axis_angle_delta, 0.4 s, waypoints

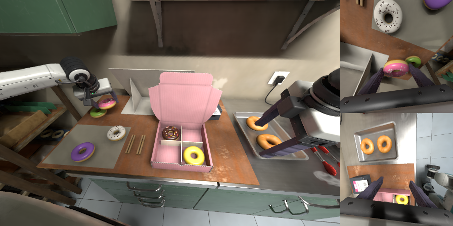R 428 -196 195, 23 5 -97, -97 1 -23, 93. L 522 471 123, 43 27 -86, -64 76 -8, 88. Base. Head 16 42. Camera 150 22 482, 72 20 -67, 27 -96 0

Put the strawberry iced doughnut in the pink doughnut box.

right position: 0.4 -2.9 1.5; rotation: 0.21 -0.14 -0.97 8.7
left position: -6.7 -14.5 1.2; rotation: -0.66 0.73 0.19 9.2; gripper: 8.6
base: 0.0 0.0 0.0
head: -0.1 0.0
